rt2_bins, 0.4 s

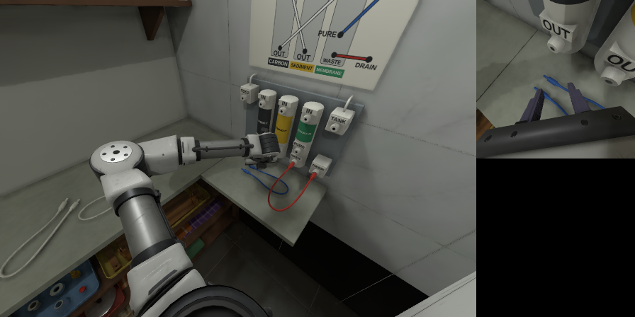R 731 -269 69, 56 -14 -82, -22 -98 2, 46. Base. Head -19 41. Camera 250 -27 554, 72 -24 -66, -32 -95 0

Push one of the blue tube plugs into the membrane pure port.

0 140 130 107 128 129 136 148 128 128 128 128 128
